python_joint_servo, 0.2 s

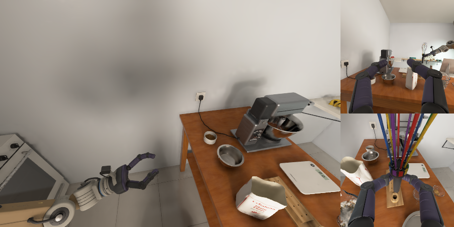R joints -51 27 82 104 -67 17 131, 194 -608 290, 89 3 -46, 4 -100 1, 14, tips 0 -15 146, 0 16 145. L joints 35 49 -95 105 34 34 144, 329 67 325, 31 -90 29, -95 -30 9, 44, tips 0 31 146, 0 -30 146. Torso joints 744. Base. Head 1 38. Camera 97 1 727, 79 2 -61, 3 -100 0
right.servo_j([-0.891, 0.465, 1.424, 1.817, -1.176, 0.297, 2.279])
right.gripper.move(0.014)
right.move_thumb(0.000, -0.015, 0.146)
right.move_index(0.000, 0.016, 0.145)
left.servo_j([0.617, 0.848, -1.652, 1.831, 0.599, 0.590, 2.507])
left.gripper.move(0.044)
left.move_thumb(0.000, 0.031, 0.146)
left.move_index(0.000, -0.030, 0.146)
torso.move(0.744)
base.move(0.000, 0.000, 0.000)
head.move(0.025, 0.661)

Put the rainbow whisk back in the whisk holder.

right.servo_j([-0.892, 0.465, 1.425, 1.817, -1.177, 0.299, 2.279])
right.gripper.move(0.001)
right.move_thumb(0.000, 0.014, 0.130)
right.move_index(0.000, -0.026, 0.117)
left.move_thumb(0.000, 0.030, 0.146)
base.move(-0.001, -0.001, 0.021)
